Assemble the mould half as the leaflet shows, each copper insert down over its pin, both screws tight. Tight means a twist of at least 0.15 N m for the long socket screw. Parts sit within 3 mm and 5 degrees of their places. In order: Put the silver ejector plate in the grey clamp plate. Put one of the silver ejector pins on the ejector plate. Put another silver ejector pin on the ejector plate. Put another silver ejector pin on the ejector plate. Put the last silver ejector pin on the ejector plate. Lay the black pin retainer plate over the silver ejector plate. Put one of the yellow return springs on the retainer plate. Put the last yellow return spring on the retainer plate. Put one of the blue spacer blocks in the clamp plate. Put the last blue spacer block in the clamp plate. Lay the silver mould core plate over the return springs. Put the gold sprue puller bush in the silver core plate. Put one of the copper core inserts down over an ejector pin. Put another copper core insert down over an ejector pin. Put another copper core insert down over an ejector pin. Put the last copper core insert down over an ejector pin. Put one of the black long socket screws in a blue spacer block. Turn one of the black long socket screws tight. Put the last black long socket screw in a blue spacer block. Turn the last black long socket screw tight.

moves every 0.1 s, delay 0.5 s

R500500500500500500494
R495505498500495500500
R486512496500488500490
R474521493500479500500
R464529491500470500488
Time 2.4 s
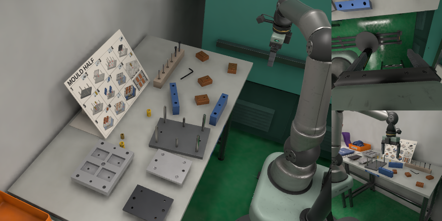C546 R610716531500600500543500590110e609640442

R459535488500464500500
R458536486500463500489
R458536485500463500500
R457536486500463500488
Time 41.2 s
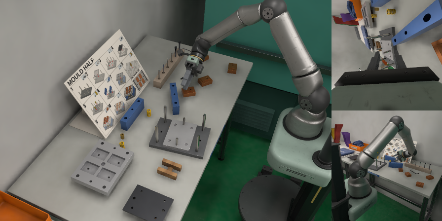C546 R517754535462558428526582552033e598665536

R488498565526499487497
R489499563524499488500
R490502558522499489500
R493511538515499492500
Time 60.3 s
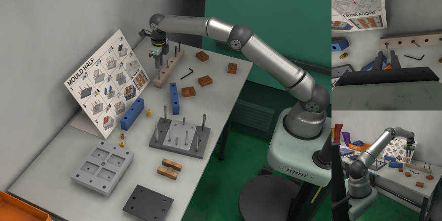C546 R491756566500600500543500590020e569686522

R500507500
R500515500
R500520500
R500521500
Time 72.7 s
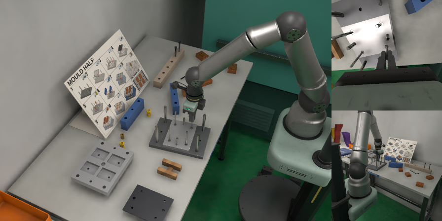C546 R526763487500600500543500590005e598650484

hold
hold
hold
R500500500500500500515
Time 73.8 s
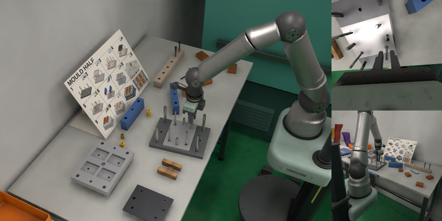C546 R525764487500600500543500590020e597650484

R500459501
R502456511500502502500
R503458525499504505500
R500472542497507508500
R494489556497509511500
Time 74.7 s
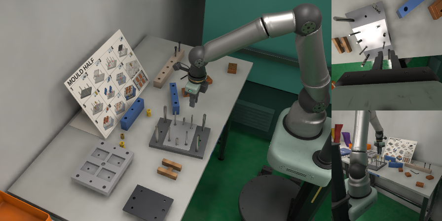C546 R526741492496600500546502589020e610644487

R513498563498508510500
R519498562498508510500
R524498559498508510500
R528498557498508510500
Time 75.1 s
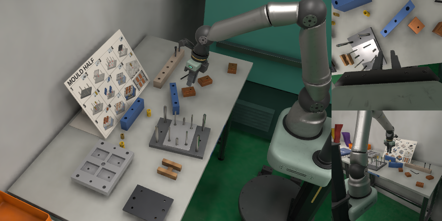C546 R524737519479598497556515581020e615643493

R534497554498508510500
R538498552498508510500
R542497548498508510500
R545497544498508510500
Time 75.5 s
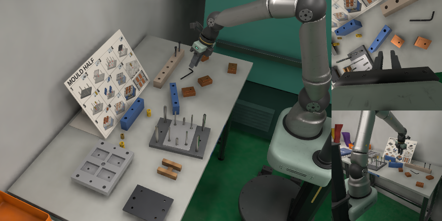C546 R531736550462592497563529572020e618643502

R549497540497509511500
R552497536497510512500
R553497520497510512500
R550497502498509512500
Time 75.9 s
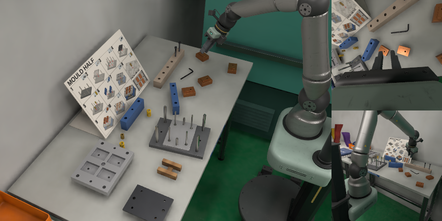C546 R547735574448585500566541563020e623643509

R537497503498507510500
R522498514498505506500
R509500514499503503500
hold
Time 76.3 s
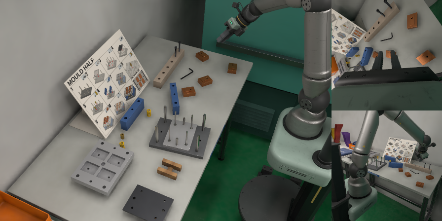C546 R569734590434575505566555551020e630642513

hold
hold
hold
R500500500
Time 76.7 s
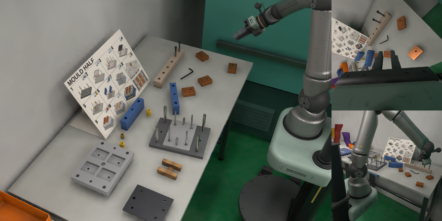C546 R583733594426566510563565543020e634642514

hold
B501503500
B501508500
B499514500
B499518500
B501523500
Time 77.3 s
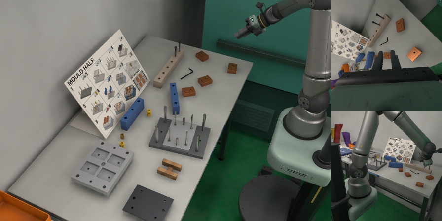C546 R583733594425566510563565543020e634642514

B501527500
B500531500
B500535500
B500540499
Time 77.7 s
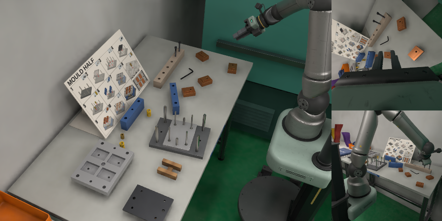C546 R581733590425566510563565543020e631642509

B500544499
B500548500
B500551500
B500554500
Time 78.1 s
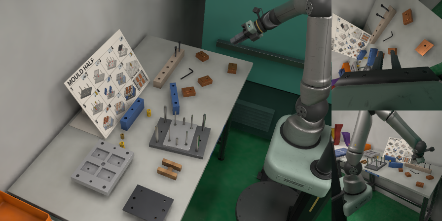C546 R577733581425566510563565543020e627642501

B500557500
B500560499
B500563499
B500566500
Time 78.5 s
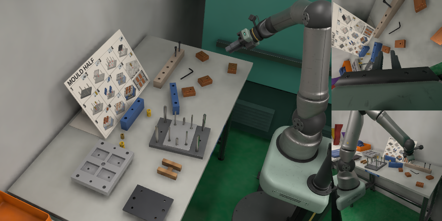C546 R568733564425566510563565543020e619642484

B499568500
B499569499
B500571499
B500572500
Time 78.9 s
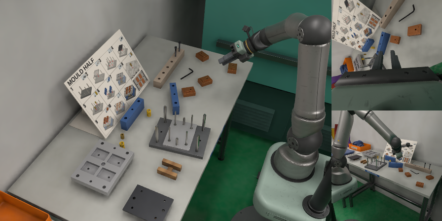C546 R556733538425566510563565543020e605642455

R500500500 B500573500
B500573499
B500573499
B500574500
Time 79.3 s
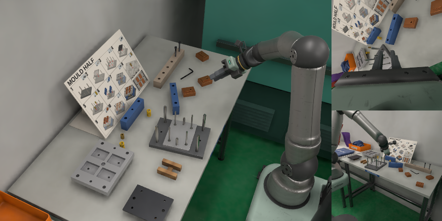C546 R543733511425566510563565543020e592642427

B499574500
B499573499
B500572499
B500571500
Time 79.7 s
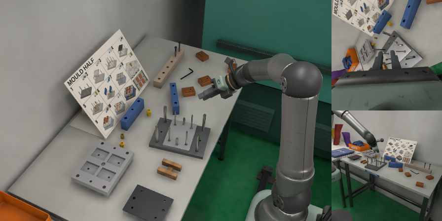C546 R531733485425566510563565543020e581642405

B499569500
B499567500
B500565499
B500563499
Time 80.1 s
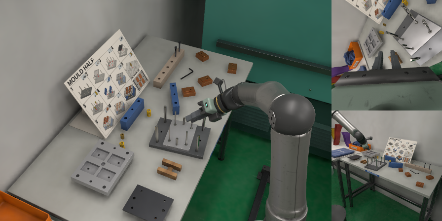C546 R517733456425566511563565542020e567642376

B500560500
B499557500
B499554500
B500551500
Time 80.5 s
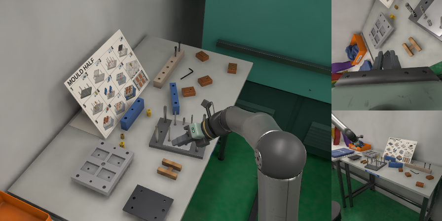C546 R502733425425566511563565542020e550642341

B500547499
B500543499
B499539500
B499536500
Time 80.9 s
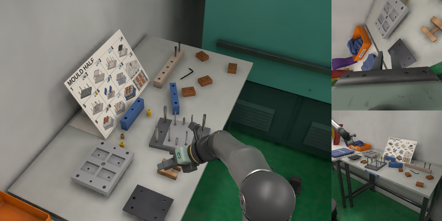C546 R492733404425566511563565542020e542642324

B500531500
B500527500
B500522500
B500517500
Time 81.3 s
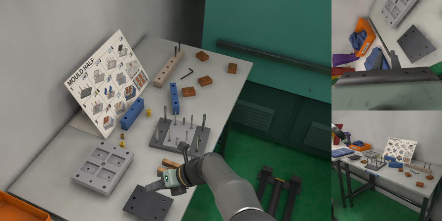C546 R483733385425566511563565542020e533642305

B500513500
B500508500
hold
hold
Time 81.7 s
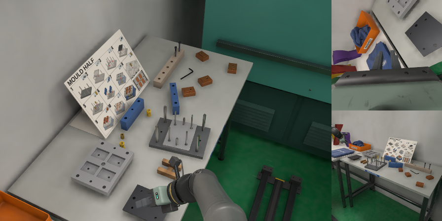C546 R476733371425566511563565542020e526642290

hold
hold
R504505503499504505500
R509511506497508511500
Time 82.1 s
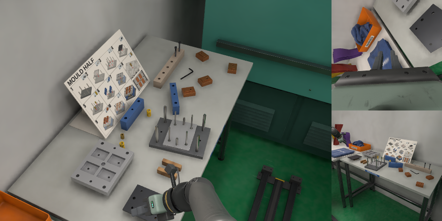C546 R474733367425566511563565542020e524642286

R516517509496513517500
R520522511495517522500
R523524513494519525500
R524524515494520525500
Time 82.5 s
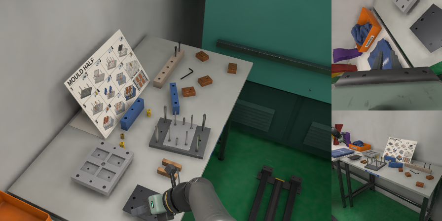C546 R474733367425565511563566542020e524643287

R525524515494520525500
R526525515495520525500
R526526514495519524500
R524526512495517522500
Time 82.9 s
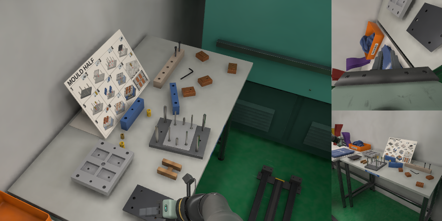C546 R481740370415547523552581527020e524646296

R516523508497511514500
R507519504499505506500
R501511501
hold
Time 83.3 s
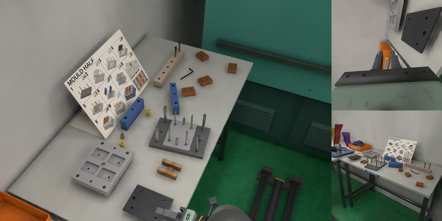C546 R493752378414513550518598506020e528662323

hold
R499510500
R499521501
R498530503
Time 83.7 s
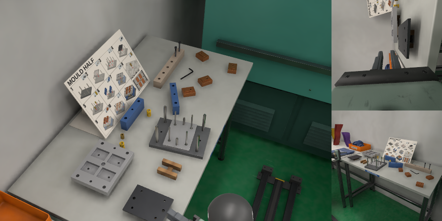C546 R499761381421500561500600501020e531673333

R496532504
R489522509499500500500
R483509513
R482502513
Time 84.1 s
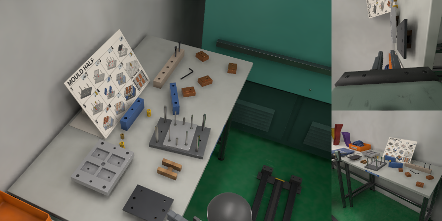C546 R499763381421500561501600501020e531674334

R486501511
R492500507
R496500502
hold
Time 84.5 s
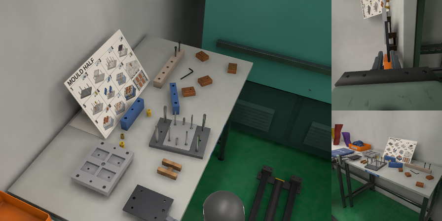C546 R495775384421500561500600500020e529686342

R500500500
R500500501500500500480
hold
hold
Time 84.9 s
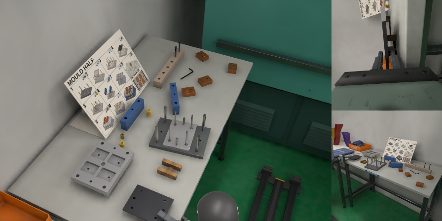C546 R490776388421500561500600500020e527686342

hold
R500499500
hold
hold
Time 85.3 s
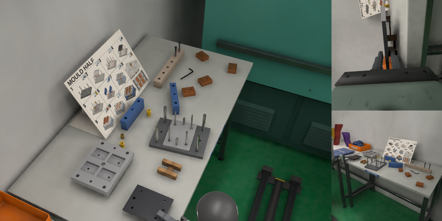C546 R490776388421500561500600500008e526686342

R500488500
R500475500
R500459503
R500449506503500503500
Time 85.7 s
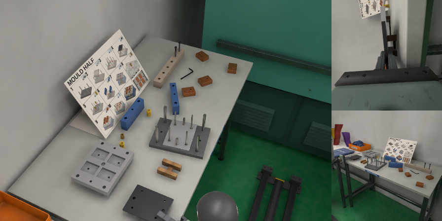C546 R490776388421500561500600500008e526686342

R500445507
R500446506
R499447505
R498448500503498503500
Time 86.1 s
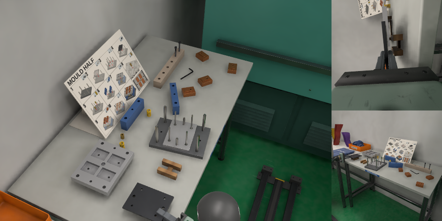C546 R490767388421504561503600497008e526676336

R492458486503489503500
R487472474502480502500
R485485472502476502500
R484491475502476503500
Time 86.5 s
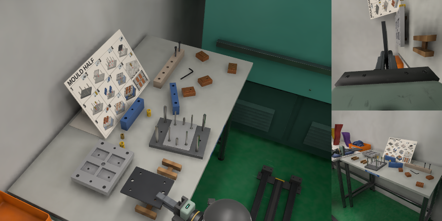C546 R490747391421503561502600498008e527663324

R485496478501476503500
R485496478501476503500
R486496479500476503500
R487496481500477503500
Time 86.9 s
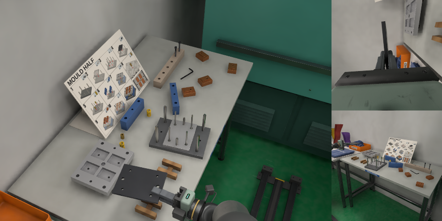C546 R485732382407503537503600499008e529654312

R490496485500482503500
R493497489500488503500
R497498494500494503500
hold
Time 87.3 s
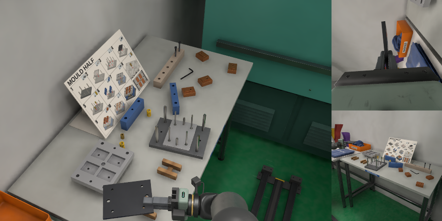C546 R479731373400503505503600500008e529656316

hold
R500498500500501504500
hold
R500497500499500504500
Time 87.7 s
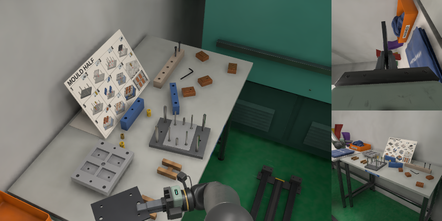C546 R475730367402503479503600500008e527660320

hold
hold
R500498499500500503500
B500497500
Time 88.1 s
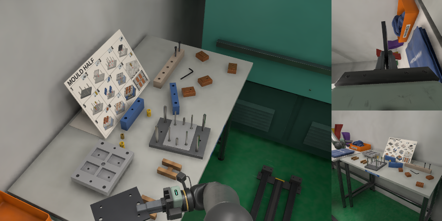C546 R475730367402502480502600501008e527660320

B500491500
B500485500
B500479500
B500473500
B500467500
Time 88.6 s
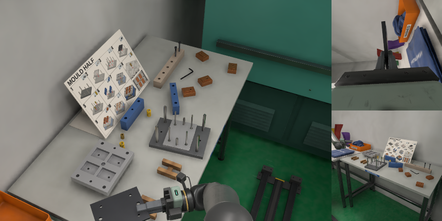C546 R475730368402501480501600500008e527660321

B501462500
B501457500
B500452500
B500448500
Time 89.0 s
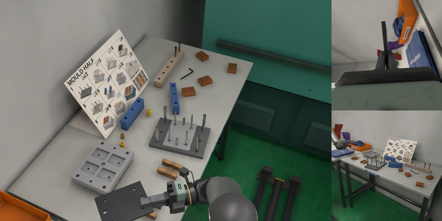C546 R479730375402501480501600500008e531660329

B501444500
B501440500
B500436500
B500434500
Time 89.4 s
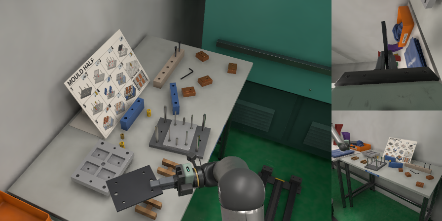C546 R486730390402501480501600500008e537660341

B501432500
B501430500
B501428500
B501428500
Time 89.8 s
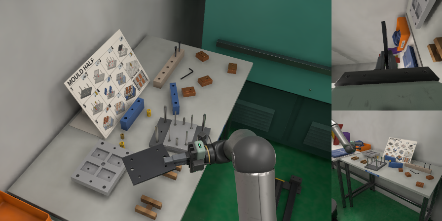C546 R497730413402501480501600500008e547660363

B500428500
B500428500
B501429500
B501430500
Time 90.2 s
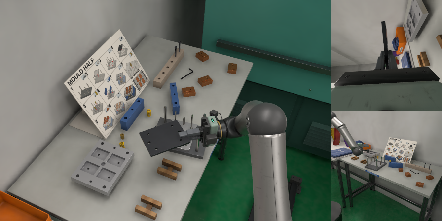C546 R512730444402501480501600500008e564660398

B501432499
B501434499
B500437500
B500441500
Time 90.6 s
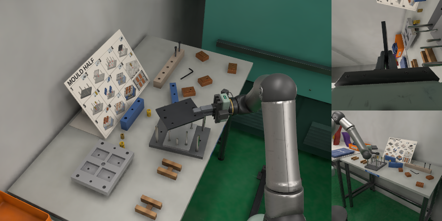C546 R526730473402501480501600500008e578660426

B501445500
B501449500
B501453500
B500457500
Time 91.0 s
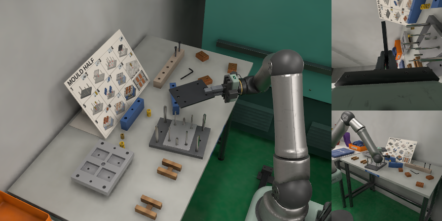C546 R538730497402501480501600500008e588660447

B500463500
B501469500
R499498500500500503500 B500474500
R500497499 B500480500
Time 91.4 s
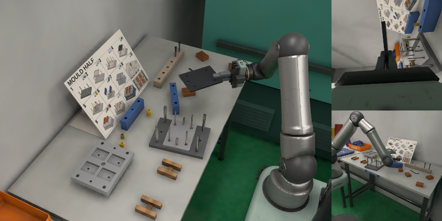C546 R549730520402501480501600500008e601660474

B500486500
B500492500
hold
hold
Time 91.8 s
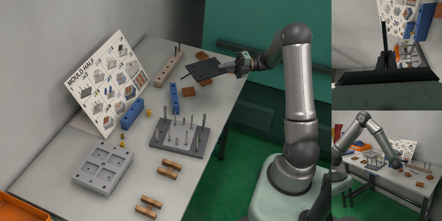C546 R555730532402501480501600500008e606660484

hold
hold
hold
hold
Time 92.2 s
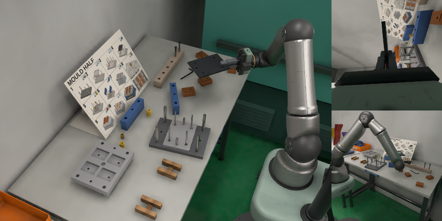C546 R557730537402501480501600500008e609661490

R493501491500496503500
R485505480500490503500
R477508470500485503500
R473510463500482502500
R470511460499481502500
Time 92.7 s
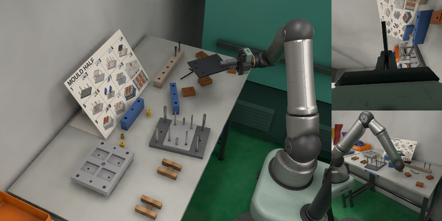C546 R557730537402501480501600500008e609661490

R470511459499480503500
R471511460499480503500
R471511460499480502500
R471511461499481502500
